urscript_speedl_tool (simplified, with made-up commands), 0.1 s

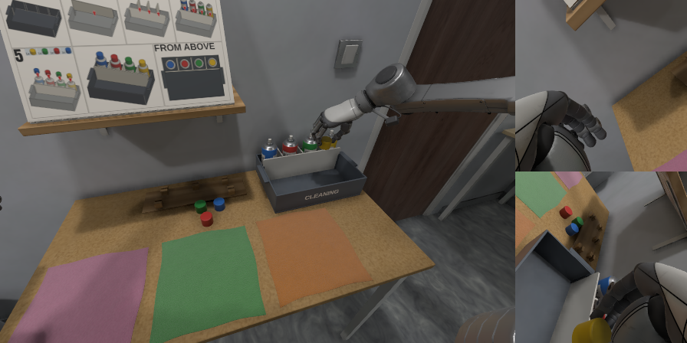R 230 345 608, -2 93 37, -100 -1 -3, 29, tips 15 29 134, 26 73 136, 7 73 136, -12 67 131. L -496 297 230, -13 99 -6, 40 -1 -92, 69, tips 12 -8 134, 25 -93 135, 6 -93 135, -11 -94 131. Base. Head -15 38. Camera 546, 0 62 79, 100 0 0

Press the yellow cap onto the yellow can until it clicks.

right: speedl(in_tool([-0.085, -0.141, 0.005, 0.05, 0.01, 0.06]), a=5)
right: rq_move(222)
right: set_thumb([0.000, 0.000, 0.000])
right: set_index([0.000, 0.000, 0.000])
right: set_middle([0.000, 0.000, 0.000])
right: set_ring([0.000, 0.000, 0.000])
left: speedl(in_tool([0.000, 0.000, 0.000, 0.00, 0.00, 0.00]), a=5)
left: rq_move(85)
left: set_thumb([0.000, 0.000, 0.000])
left: set_index([0.000, 0.000, 0.000])
left: set_middle([0.000, 0.000, 0.000])
left: set_ring([0.000, 0.000, 0.000])
set_base([0.000, 0.000, 0.00])
set_head([0.00, 0.00])
